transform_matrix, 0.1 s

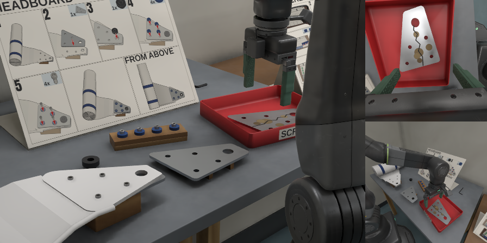R 423 -128 91, 0 0 -100, -100 -5 0, 110. Base. Camera -519 575 530, 81 -44 -40, -47 -88 1
matrix: 0.048 -0.999 0.000 0.423 -0.999 -0.048 0.003 -0.128 -0.003 0.000 -1.000 0.091; gripper: 0.110
base: 0.000 0.000 0.000

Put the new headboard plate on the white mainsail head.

matrix: 0.047 -0.999 0.000 0.401 -0.999 -0.047 0.005 -0.075 -0.005 -0.001 -1.000 0.089
